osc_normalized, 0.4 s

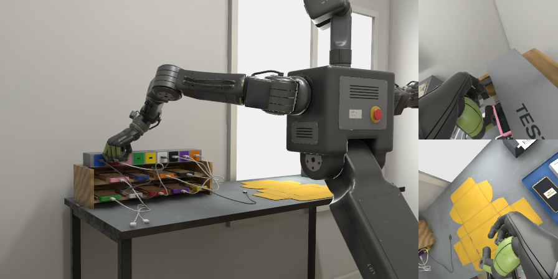R 471 -420 265, -3 91 -42, 55 -33 -77, 8, tips 17 30 107, 18 64 108, 6 44 74, -10 40 66, -21 39 59. L 575 512 147, 17 7 -98, 11 -99 -6, 2, tips 18 -34 106, 19 -58 108, 6 -45 63, -10 -43 56, -22 -41 51. Base. Camera -830 939 303, 86 -50 -5, -50 -87 1

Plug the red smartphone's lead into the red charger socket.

[0.002, -0.001, -0.001, 0.000, 0.000, 0.000, 0.82, 0.000, 0.000, 0.000, 0.000, 0.000, 0.000, 0.000, 0.000, 0.000, 0.000, 0.000, 0.000, 0.000, 0.000, 0.000, 0.008, -0.007, 0.011, -0.003, 0.004, 0.115, 1.00, 0.000, 0.000, 0.000, 0.000, 0.000, 0.000, 0.000, 0.000, 0.000, 0.000, 0.000, 0.000, 0.000, 0.000, 0.000, 0.000, 0.000, 0.000]
